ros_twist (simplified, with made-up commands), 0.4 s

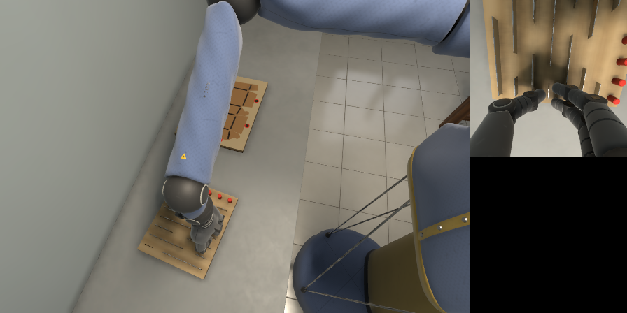R 652 78 49, 1 0 -100, -16 -99 0, 10, tips 0 -17 177, 15 15 178, -15 16 178. Base. Camera 495 257 904, 14 -48 -86, -97 -22 -4

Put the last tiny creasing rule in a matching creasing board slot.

twist: {linear: {x: 0.000, y: 0.000, z: -0.029}, angular: {x: 0.00, y: 0.00, z: 0.00}}
gripper: {position: 0.009}
thumb: {thumb_x: 0.000, thumb_y: 0.000, thumb_z: 0.000}
index: {index_x: 0.000, index_y: 0.000, index_z: 0.000}
middle: {middle_x: 0.000, middle_y: 0.000, middle_z: 0.000}
cmd_vel: {linear: {x: 0.000, y: 0.000}, angular: {z: 0.000}}
